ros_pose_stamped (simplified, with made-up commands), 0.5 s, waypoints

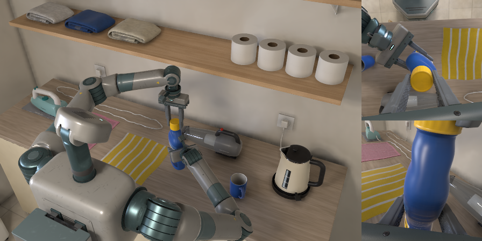R 684 61 164, 56 65 -50, 75 -66 0, 59. L 676 51 323, 0 -1 -100, -10 99 -1, 48. Camera -456 -631 1402, 68 39 -63, 47 -88 -4
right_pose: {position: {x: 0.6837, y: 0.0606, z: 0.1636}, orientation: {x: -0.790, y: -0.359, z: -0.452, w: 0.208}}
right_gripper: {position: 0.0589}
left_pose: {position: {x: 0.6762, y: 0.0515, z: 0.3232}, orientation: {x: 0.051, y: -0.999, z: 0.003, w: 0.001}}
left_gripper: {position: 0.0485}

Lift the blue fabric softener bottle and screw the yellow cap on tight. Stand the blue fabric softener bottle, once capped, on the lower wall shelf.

right_pose: {position: {x: 0.6830, y: 0.0603, z: 0.1657}, orientation: {x: -0.791, y: -0.356, z: -0.452, w: 0.207}}
right_gripper: {position: 0.0490}
left_pose: {position: {x: 0.6760, y: 0.0521, z: 0.3235}, orientation: {x: 0.054, y: -0.999, z: 0.003, w: 0.002}}
left_gripper: {position: 0.0892}
